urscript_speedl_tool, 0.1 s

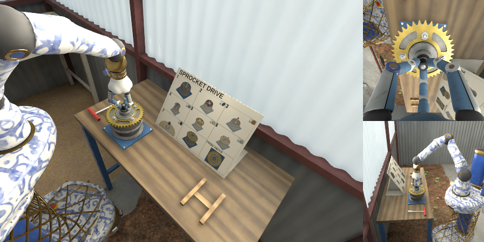R -203 597 653, 0 100 1, 94 0 33, 17, tips 0 -17 147, 14 8 146, -14 8 146. Base. Camera 756, 5 72 69, 100 -7 0

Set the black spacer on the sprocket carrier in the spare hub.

speedl(in_tool([0.001, 0.002, 0.009, 0.00, 0.00, 0.00]), a=5)
rq_move(252)
set_thumb([0.000, 0.000, 0.000])
set_index([0.000, 0.000, 0.000])
set_middle([0.000, 0.000, 0.000])
set_base([0.000, 0.000, 0.00])
